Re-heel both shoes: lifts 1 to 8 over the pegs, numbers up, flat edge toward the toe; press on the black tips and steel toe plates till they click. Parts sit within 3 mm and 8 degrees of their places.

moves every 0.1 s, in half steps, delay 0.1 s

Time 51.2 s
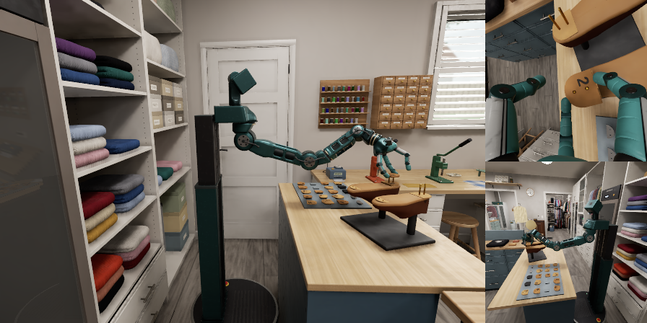C512 R669568517530584454433553553064t500454653i549528653m484509653e584563562

R500532500
R500524500
R500516500
Ri498499500m499500500
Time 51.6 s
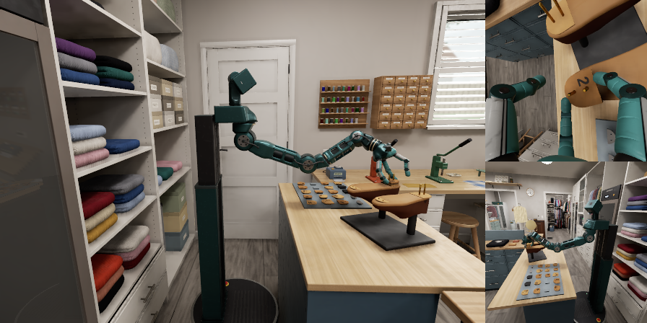C512 R669574517530584454433553553064t500454653i549529653m485509652e583567563

Ri497498500
Ri495497500m497502502
Ri492495500m496502503
Rt500511500i498499500m490506500
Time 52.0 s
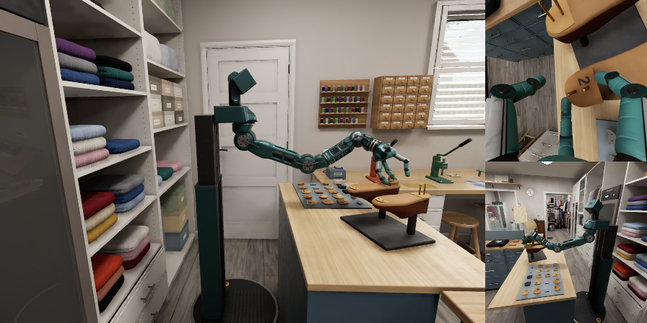C512 R669575517530583454434553553065t500454653i551530652m486508651e583567563

Rt500519500i502501501m492504499
Ri505503500m492504498
Ri508505500m492505498
Ri507504499m494504500
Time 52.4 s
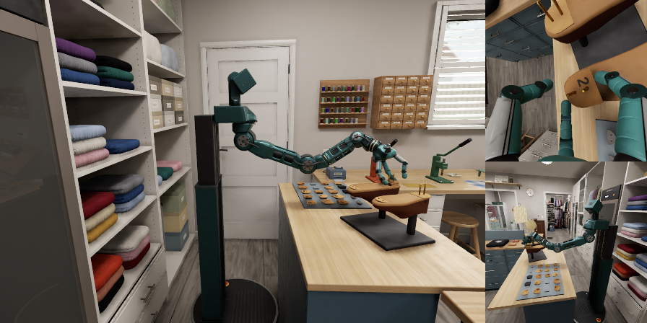C512 R669575517530584454433553553060t500467653i552530653m481511650e582568563

Ri507504499m497502502
Ri506503499m500500503
Ri503501499
Ri499500500
